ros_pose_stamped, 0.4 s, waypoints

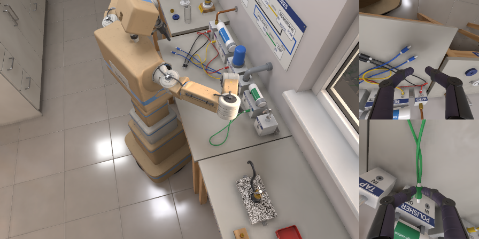R 331 -462 93, 28 -18 -94, -10 97 -21, 7, tips 0 -12 144, 0 11 145. L 387 282 132, 39 0 -92, 24 97 10, 23, tips 0 21 146, 0 -19 146. Base. Camera -372 -938 1328, 28 44 -85, 79 -62 -6
right_pose: {position: {x: 0.3313, y: -0.4622, z: 0.0925}, orientation: {x: -0.062, y: 0.984, z: -0.099, w: 0.138}}
right_gripper: {position: 0.0070}
right_thumb: {thumb_x: 0.0000, thumb_y: -0.0122, thumb_z: 0.1443}
right_index: {index_x: 0.0000, index_y: 0.0114, index_z: 0.1448}
left_pose: {position: {x: 0.3870, y: 0.2822, z: 0.1316}, orientation: {x: 0.129, y: 0.972, z: 0.027, w: 0.196}}
left_gripper: {position: 0.0235}
left_thumb: {thumb_x: 0.0000, thumb_y: 0.0207, thumb_z: 0.1457}
left_index: {index_x: 0.0000, index_y: -0.0194, index_z: 0.1462}
base: {forward: 0.0000, left: 0.0000, turn_left: 0.000}

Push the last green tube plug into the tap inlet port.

right_pose: {position: {x: 0.2995, y: -0.5639, z: 0.0734}, orientation: {x: 0.142, y: 0.976, z: -0.157, w: 0.040}}
right_gripper: {position: 0.0000}
right_thumb: {thumb_x: 0.0000, thumb_y: 0.0197, thumb_z: 0.1243}
right_index: {index_x: 0.0000, index_y: -0.0330, index_z: 0.1104}
left_pose: {position: {x: 0.3873, y: 0.2822, z: 0.1312}, orientation: {x: 0.129, y: 0.972, z: 0.027, w: 0.196}}
left_gripper: {position: 0.0240}
left_thumb: {thumb_x: 0.0000, thumb_y: 0.0210, thumb_z: 0.1458}
left_index: {index_x: 0.0000, index_y: -0.0197, index_z: 0.1463}
base: {forward: 0.0000, left: 0.0001, turn_left: 0.000}
